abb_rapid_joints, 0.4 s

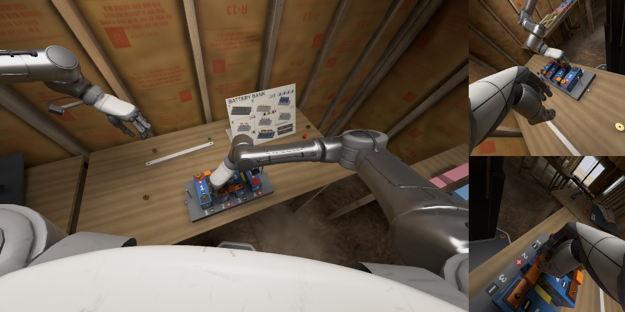R joints 61 27 -84 114 82 -54 -38, 381 82 126, 1 -1 -100, -64 77 -1, 16, tips 16 36 134, 26 68 135, 6 67 135, -11 47 60. L joints 80 97 -89 113 137 -57 -75, 485 400 333, 0 -1 -100, -3 100 -1, 28, tips 15 -29 134, 26 -73 136, 7 -72 135, -11 -43 71. Torso joints 923. Base. Head 5 55. Camera 127 9 760, 57 5 -82, 9 -100 0
T_ROB_R: MoveAbsJ [60.6,27.3,-84.3,113.8,81.9,-53.8,-38.3], vmax, fine, tool0;
T_ROB_R: g_MoveTo 15.8;
T_ROB_R: Set_thumb [16.1,35.6,133.6];
T_ROB_R: Set_index [26.5,67.7,135.5];
T_ROB_R: Set_middle [6.3,67.4,134.6];
T_ROB_R: Set_ring [-10.6,46.6,60.4];
T_ROB_L: MoveAbsJ [79.5,96.8,-89.3,113.3,137.1,-56.9,-74.5], vmax, fine, tool0;
T_ROB_L: g_MoveTo 27.7;
T_ROB_L: Set_thumb [15.0,-28.8,134.0];
T_ROB_L: Set_index [26.0,-73.1,135.5];
T_ROB_L: Set_middle [6.9,-72.4,135.0];
T_ROB_L: Set_ring [-10.8,-43.4,71.0];
Set_torso [922.9];
Set_base [0.0,0.0,0.0];
Set_head [5.3,55.1];

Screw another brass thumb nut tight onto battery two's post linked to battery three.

T_ROB_R: MoveAbsJ [41.0,28.6,-79.4,123.6,34.7,-60.0,15.4], vmax, fine, tool0;
T_ROB_R: g_MoveTo 0.6;
T_ROB_R: Set_thumb [15.9,51.4,128.0];
T_ROB_R: Set_index [24.6,56.5,132.4];
T_ROB_R: Set_middle [6.8,60.0,131.5];
T_ROB_R: Set_ring [-10.6,46.7,60.4];
T_ROB_L: MoveAbsJ [79.3,96.7,-89.4,113.0,137.1,-56.8,-74.8], vmax, fine, tool0;
T_ROB_L: Set_thumb [14.9,-29.0,134.0];
T_ROB_L: Set_index [26.0,-73.0,135.5];
T_ROB_L: Set_middle [7.2,-73.0,135.2];
T_ROB_L: Set_ring [-10.8,-43.6,70.7];
Set_torso [924.3];
Set_head [5.4,55.1];
